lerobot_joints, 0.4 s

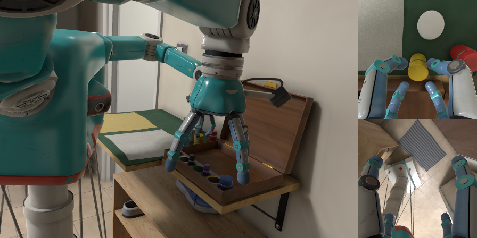R joints 122 91 -107 126 -65 82 25, 342 -332 240, -1 -1 -100, -90 -43 1, 126, tips 0 -73 123, 72 0 123, 0 72 123, -72 0 123. L joints 76 66 -81 102 -89 77 123, 458 297 60, -1 0 -100, 33 94 0, 45, tips 0 29 123, 29 0 124, 0 -29 123, -29 0 123. Torso joints 481. Base. Camera 226 -760 427, 14 95 -29, 99 -12 8
{"right_j1.pos": 121.8, "right_j2.pos": 91.3, "right_j3.pos": -107.3, "right_j4.pos": 126.0, "right_j5.pos": -65.2, "right_j6.pos": 82.4, "right_j7.pos": 25.5, "right_grip.pos": 100, "right_thumb_x.pos": 0.0, "right_thumb_y.pos": -72.6, "right_thumb_z.pos": 123.2, "right_index_x.pos": 72.4, "right_index_y.pos": 0.0, "right_index_z.pos": 123.3, "right_middle_x.pos": 0.0, "right_middle_y.pos": 72.4, "right_middle_z.pos": 123.3, "right_ring_x.pos": -72.4, "right_ring_y.pos": 0.0, "right_ring_z.pos": 123.3, "left_j1.pos": 75.7, "left_j2.pos": 65.8, "left_j3.pos": -81.0, "left_j4.pos": 102.3, "left_j5.pos": -89.2, "left_j6.pos": 76.7, "left_j7.pos": 122.7, "left_grip.pos": 36, "left_thumb_x.pos": 0.0, "left_thumb_y.pos": 28.9, "left_thumb_z.pos": 122.8, "left_index_x.pos": 29.2, "left_index_y.pos": 0.0, "left_index_z.pos": 123.5, "left_middle_x.pos": 0.0, "left_middle_y.pos": -29.5, "left_middle_z.pos": 123.0, "left_ring_x.pos": -29.2, "left_ring_y.pos": 0.0, "left_ring_z.pos": 123.2, "t1.pos": 480.9, "forward.pos": 0.0, "left.pos": 0.0, "turn_left.pos": 0.0}

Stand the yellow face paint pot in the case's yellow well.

{"right_j1.pos": 121.8, "right_j2.pos": 91.3, "right_j3.pos": -107.3, "right_j4.pos": 125.9, "right_j5.pos": -65.2, "right_j6.pos": 82.4, "right_j7.pos": 25.4, "right_grip.pos": 100, "right_thumb_x.pos": 0.0, "right_thumb_y.pos": -72.5, "right_thumb_z.pos": 123.2, "right_index_x.pos": 72.3, "right_index_y.pos": 0.0, "right_index_z.pos": 123.3, "right_middle_x.pos": 0.0, "right_middle_y.pos": 72.3, "right_middle_z.pos": 123.3, "right_ring_x.pos": -72.3, "right_ring_y.pos": 0.0, "right_ring_z.pos": 123.3, "left_j1.pos": 74.3, "left_j2.pos": 64.7, "left_j3.pos": -81.7, "left_j4.pos": 101.4, "left_j5.pos": -90.6, "left_j6.pos": 75.2, "left_j7.pos": 122.7, "left_grip.pos": 12, "left_thumb_x.pos": 0.0, "left_thumb_y.pos": 19.0, "left_thumb_z.pos": 121.0, "left_index_x.pos": 14.5, "left_index_y.pos": 0.0, "left_index_z.pos": 119.8, "left_middle_x.pos": 0.0, "left_middle_y.pos": -16.5, "left_middle_z.pos": 120.1, "left_ring_x.pos": -15.5, "left_ring_y.pos": 0.0, "left_ring_z.pos": 119.9, "t1.pos": 480.9, "forward.pos": 0.0, "left.pos": 0.0, "turn_left.pos": 0.0}
